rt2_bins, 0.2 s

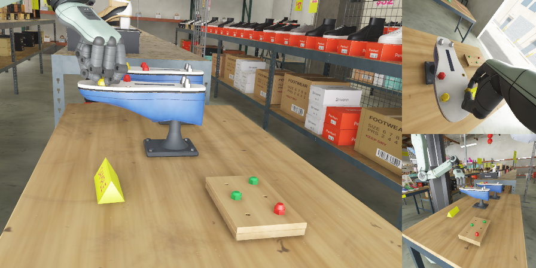R 185 342 159, -1 1 -100, 91 41 0, 3, tips 23 40 129, 24 70 131, 8 54 78, -14 51 69. Base. Camera 932 64 297, -77 56 -29, 57 82 6

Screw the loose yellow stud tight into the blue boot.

0 127 127 128 127 127 88 254 128 128 128 128 128 128 128 128 128 128 128 128 128 128 128
